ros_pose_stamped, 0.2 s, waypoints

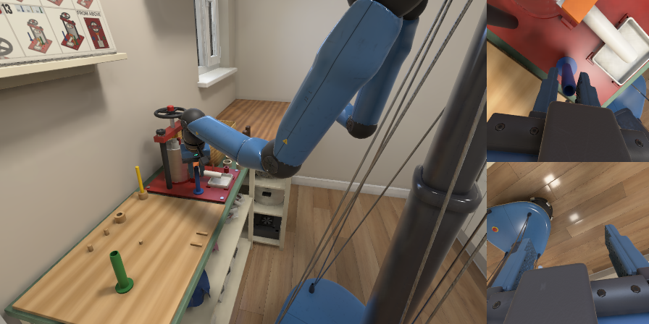R 323 -467 142, 0 0 -100, 0 -100 0, 94. L 583 106 98, 20 -17 -97, -66 -75 0, 27. Base. Camera 27 688 557, 46 -75 -47, -85 -53 1
right_pose: {position: {x: 0.3230, y: -0.4666, z: 0.1417}, orientation: {x: -1.000, y: 0.000, z: 0.000, w: 0.000}}
right_gripper: {position: 0.0940}
left_pose: {position: {x: 0.5829, y: 0.1065, z: 0.0984}, orientation: {x: 0.927, y: -0.352, z: 0.122, w: 0.045}}
left_gripper: {position: 0.0267}
base: {forward: 0.0000, left: 0.0000, turn_left: 0.000}

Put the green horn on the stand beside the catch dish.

right_pose: {position: {x: 0.3231, y: -0.4666, z: 0.1417}, orientation: {x: -1.000, y: 0.000, z: -0.001, w: 0.000}}
left_pose: {position: {x: 0.5794, y: 0.1094, z: 0.1171}, orientation: {x: 0.927, y: -0.352, z: 0.122, w: 0.045}}
base: {forward: 0.0002, left: -0.0001, turn_left: 0.000}
